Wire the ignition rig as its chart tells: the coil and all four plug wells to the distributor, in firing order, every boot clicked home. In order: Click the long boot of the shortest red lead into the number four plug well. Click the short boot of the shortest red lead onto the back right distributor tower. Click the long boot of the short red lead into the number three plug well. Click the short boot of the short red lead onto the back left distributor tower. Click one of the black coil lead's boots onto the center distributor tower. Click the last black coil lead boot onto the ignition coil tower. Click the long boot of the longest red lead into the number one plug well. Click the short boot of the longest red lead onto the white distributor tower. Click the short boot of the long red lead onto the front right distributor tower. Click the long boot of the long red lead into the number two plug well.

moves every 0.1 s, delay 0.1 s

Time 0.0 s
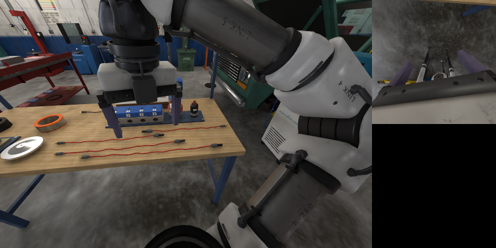C538 R480544303494600503592504540110e561529287

hold
R500498500
R500492500e500492500
R500484500e500483500
R500476500e500477500
R500472500e498475500
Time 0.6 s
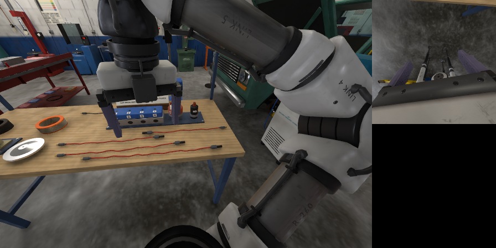C538 R480544303494600503592504540110e561530287

R500473500e498476500
R500477500e500478500
R500479500e500478500
R500479500e500478500
R500479500e500478500
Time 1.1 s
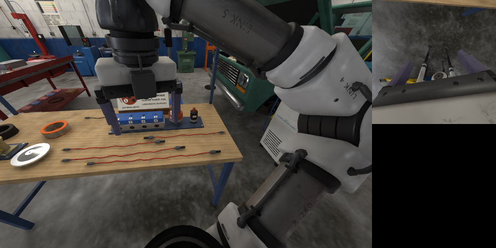C538 R480542303494600503592504540110e561529287

R500480500e501479500
R500483500e502480500
R500489500e502486500
hold
hold
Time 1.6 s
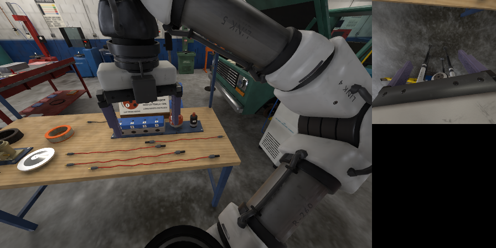C538 R480544303494600503592504540110e561529287

hold
hold
hold
B502502500
B509508500
B518517500
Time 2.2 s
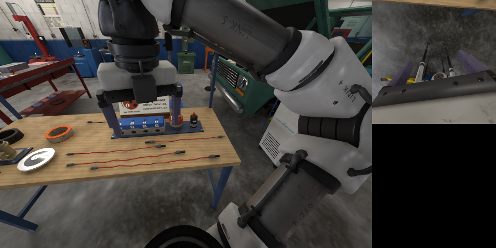C538 R480544303494600503592504540110e561529287

B528526500
B535533500
B540537500
B541538500
B540537500
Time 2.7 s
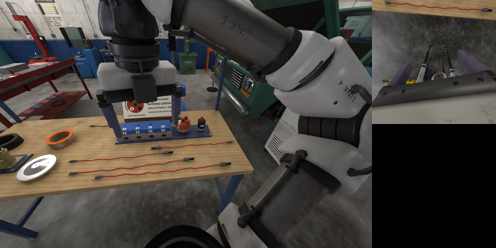C538 R480544303494600503592504540110e563529285

B537534500
B532529500
B524522500
B514513500
hold
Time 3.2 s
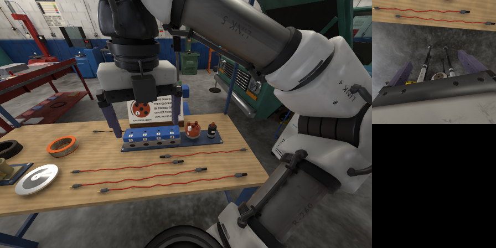C538 R480544303494600503592504540110e562529286

R502499498
hold
hold
hold
hold
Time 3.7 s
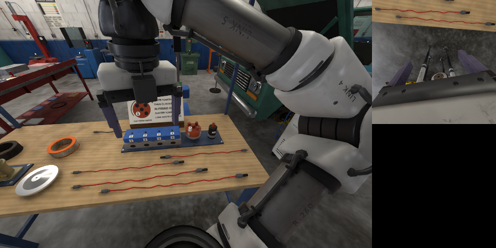C538 R480544303494600503592504540110e561529287

hold
hold
R499500500
R498500499500499501500
R496499497499498502500
R495498496498497503500
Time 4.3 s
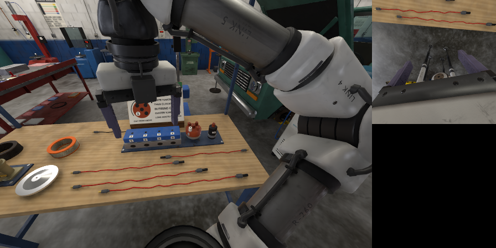C538 R479544302493600502591506541110e561529287

R493498496498496503500
R492498495498495504500e498506511
R490497493497494505500e497508513
R489496491497493506500e496508514
R488495490496493507500e496509514
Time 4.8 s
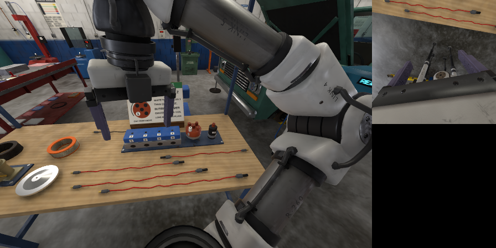C538 R475543299486599497587513548110e560531291

R487494488496492508500e495509515
R486493487495491508500e493510517
R486492485494490508500e492511519
R486491484493489509500e491513520
R486490482493488510500e490514521
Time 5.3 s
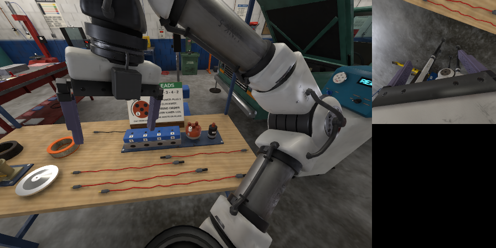C538 R468539293474596486575529559110e557536299

R487489480492487511500e487515523
R488487478491486511500e485517524
R489486478490485511500e483518525
R491484477489484511500e480518525
R493482476487484511500e478519525
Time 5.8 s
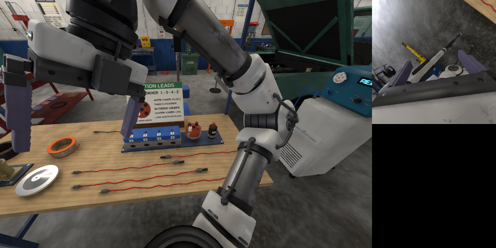C538 R462533282463585464551551569110e550544311

R495480476486483511500e475520525
R498478476486483511500e471522526
R501477477485482511500e470524525
R504476478483481511500e467526524
R508474481482480511500e464526522
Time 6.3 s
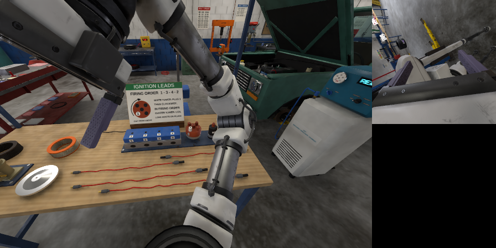C538 R461522270464565433518575563110e536554324

R511473484482480510500e460528521
R513472488481479509500e458527518
R515471493479478508500e453529516
R516471498478477507500e450531513
R517471504477477506500e449531509
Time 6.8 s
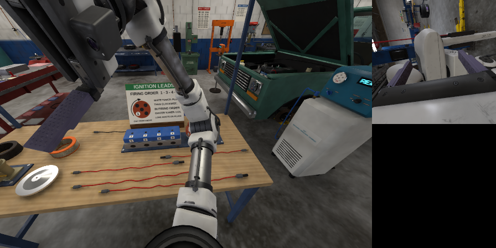C538 R468508263486532406485593534110e516568334

R517472510477477505500e449532505
R516473518476476503500e447531501
R513475525475475502500e445533496
R509478532475474500500e442533491
R506479537475474499500e443532486
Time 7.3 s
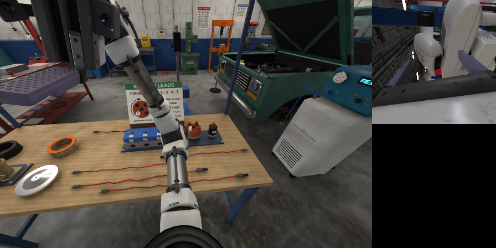C538 R475494272527491404474595484110e489584335

R505483539477475500500e445531482
R511485538480477502500e446524478
R523488536483479506500e448515476
R535491535485481510500e450506474
R542497538487483512500e453501473
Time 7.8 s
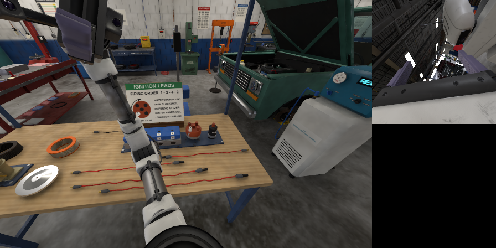C538 R482486291563463432486581443110e461596326

R542505545487483513500e454498470
R537514552486483513500e454497466
R529523557484482512500e456498463
R521532562483481511500e459500460
R512541566483481511500e461501456
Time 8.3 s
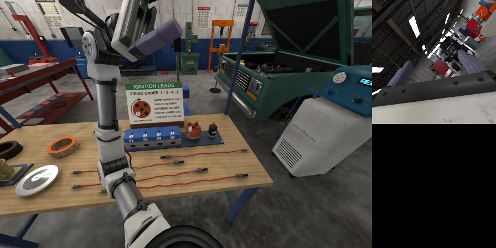C538 R500492317587465464492561421110e438596310

R503550568482480510500e463499453
R494558569482479509500e467500452
R494561572482476506500e472499454
R502556574484472503500e480497464
R512545568489471501500e487494476
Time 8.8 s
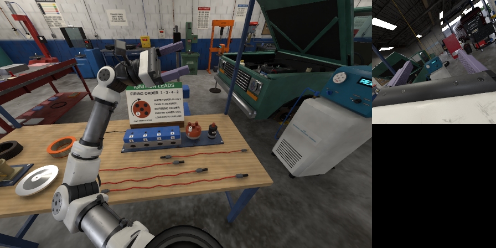C538 R499519353596473510519533408110e421597287

R516535558494472500500e492492486
R514529549498473499500e494491490
R509527542501474498500e494492490
R505526534503475498500
R501526527504476498500
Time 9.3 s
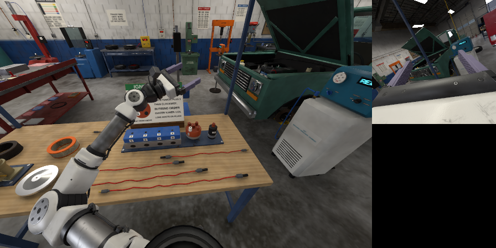C538 R504536380579472555561526425110e417595279

R497524520506478498500
R494523514507479497500
R492521507507480496500e497491494
R491518502506481495500e496485494
R491515501504483493500e498483499
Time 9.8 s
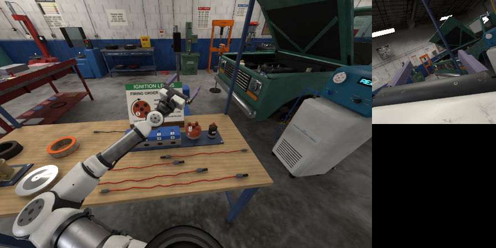C538 R501548388551461577586528457110e415592275

R492516505500485489500e500479506
R493519510495486487500e504471515
R491523514491485486500
R488528516488483487500e510464522
R483531514487481489500e512457522
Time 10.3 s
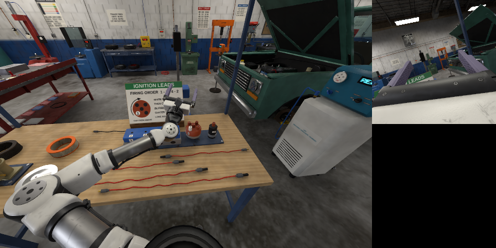C538 R496557393520460589598508482110e416581279

R479533509487479491500e515456522
R474535504487477494500e517463521
R469534499487475496500e518465519
R463532493487472497500e519466518
R458531490487471496500e520469517
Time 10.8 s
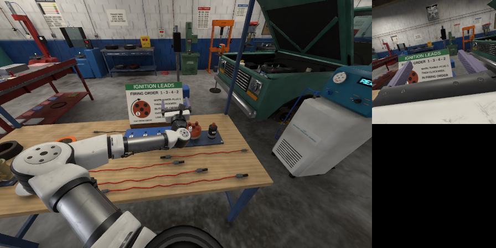C538 R483576395478480596598496522110e423562289

R454529490488471492500e519475515
R454527492490473488500e516482512
R458526494493475484500e513488511
R462525494495477481500e511491509
R467524492496477481500e509493508
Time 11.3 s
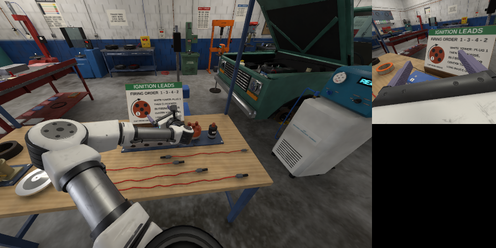C538 R460590390435504576575487565110e431551296

R471523489497478482500e508495507
R475521487498478483500e508494506
R479518485499478484500e508495506
R483515483500478485500e507496506
R487514482500479486500e507497506
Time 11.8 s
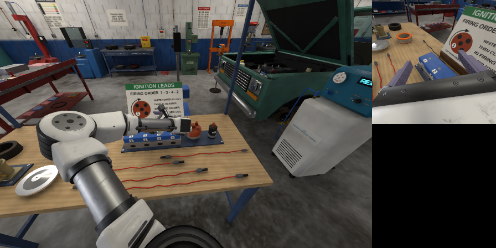C538 R447601383416529546538472588110e435547299

R491513482500479487500e507495505
R495511483499480489500e508496506
R500508484499482490500e508496506
R506507486499484490500e507497506
R511505489498487489500e507498506
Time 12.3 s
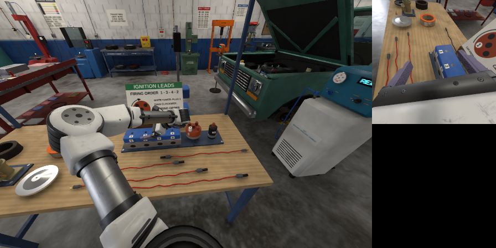C538 R444606374413547515499468595110e439545302

R518504493497490489500e508498507
R524503496495493489500e509499508
R529502498495496489500e510500509
R533501500494498488500e510501509
R535500501494500488500e510501509
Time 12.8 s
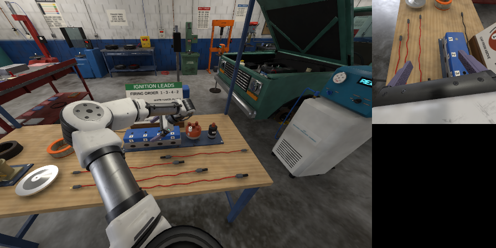C538 R456608372423564500480476595110e443545306

R536499502494502488500e509501509
R536498502494504488500e508501508
R534497502494505489500e508502508
R531497501495505490500e508502507
R529497501495504491500e508501506
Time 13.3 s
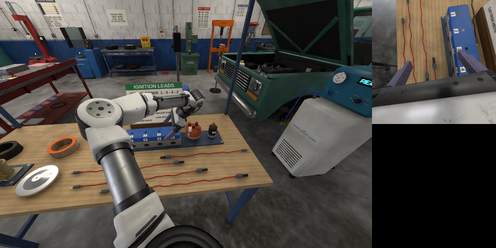C538 R474607373437578496482491598110e448546311

R525497500496503492500e506501505
R521498500497503493500e505501504
R516498499497503494500
R512498499498502496500
R508499500499501497500
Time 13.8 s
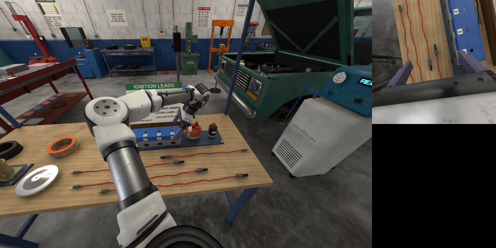C538 R485605373448585494487499599110e451546313

R504500500499501499500
hold
hold
hold
R501506487
R502514477501500500492
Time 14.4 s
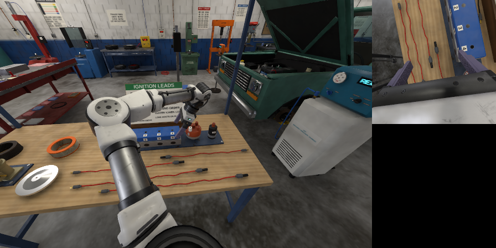C538 R487605373449586494488500599110e452546314

R499531480e489509496
R496545493500500500460e493518503
R492556506499500500460e496527509
R490558513500500499460e498531511
R488554514500500499460e498531509
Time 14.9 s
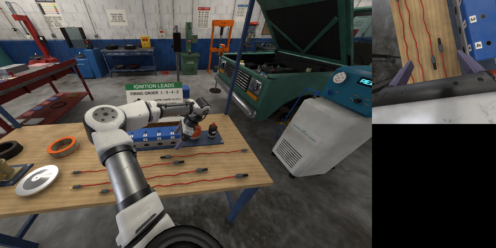C538 R485623367448585494488500599098e447553314

R488548512500500500460e499527507
R489540508500500500467e500520505
R490531504e498516502
R494518502
hold
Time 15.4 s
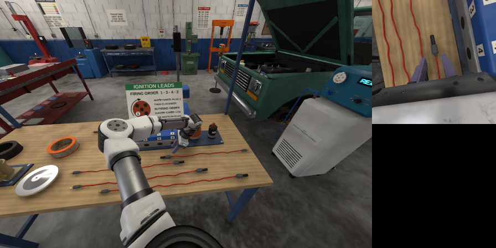C538 R480646372449586493488500599036e447566317

hold
hold
hold
R493512499
R486523499501500499500
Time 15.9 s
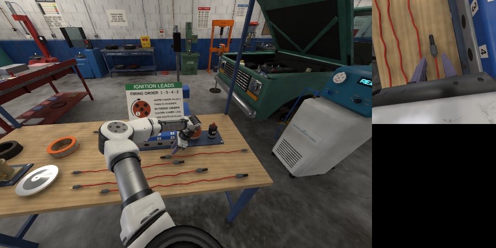C538 R479648372449586494488500599036e447567317

R484528498
R487524499500500499500
R491520499e497509499
R493515499e498505499
R496509499
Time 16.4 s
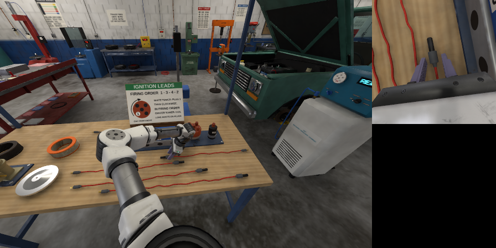C538 R472661371450586494488500599036e443574316

hold
hold
R500499500500500500464
hold
R500500500
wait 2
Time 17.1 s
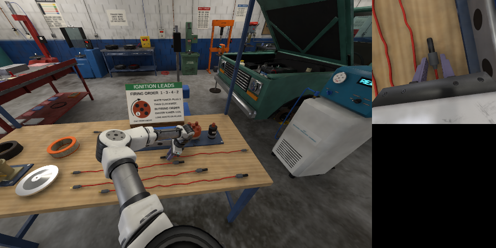C538 R472662371450586494488500599023e443574315

hold
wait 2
R500485499502498498500
R500470498505495496500
R499460494510491492500e478477477
R496461489513488488500e471477467
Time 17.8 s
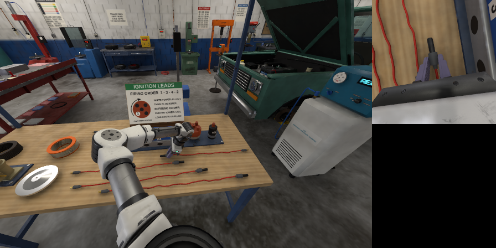C538 R472656371452588495485497599021e441571313

R493464483516486486500
R490468479517485485500
R488472474517485484500
R486477471517485484500
R485482468517485484500
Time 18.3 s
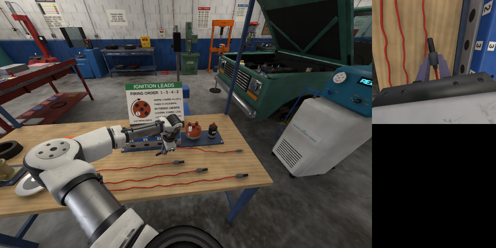C538 R468638362474596512459477588021e423563290

R484484468517485485500e473508426
R483482469517485485500e480511424
R485480477517484484500e486516428
R494481501517485484500
R504484527517485484500
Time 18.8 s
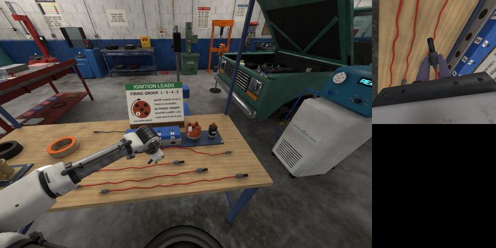C538 R460628347493592538430468564021e411568252

R512488543517485485500
R514491546517485485500e500529520
R515492545518485485500
R515493545518484484500
R515493546518484484500
